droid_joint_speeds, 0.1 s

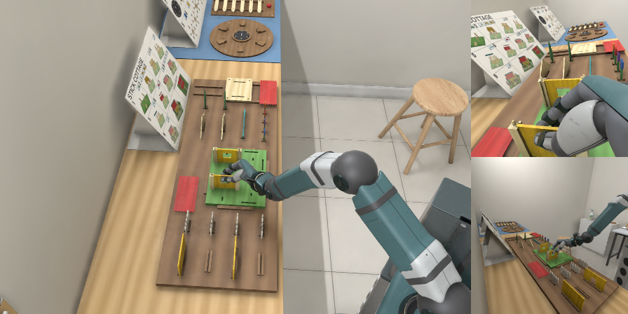R joints 106 55 94 -30 66, -97 -699 95, 38 -70 -61, -89 -46 -2, 0, tips 15 39 124, 21 53 125, 4 53 124. Torso joints 629. Base. Camera 630 -171 1258, -54 -36 -76, -56 83 1

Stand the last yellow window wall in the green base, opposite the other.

[0.00, 0.00, 0.00, 0.00, 0.00, 1.00, 0.000, -0.031, 0.000, -0.006, 0.023, 0.002, 0.000, 0.022, 0.001, 0.000, 0.000, 0.000, 0.00]
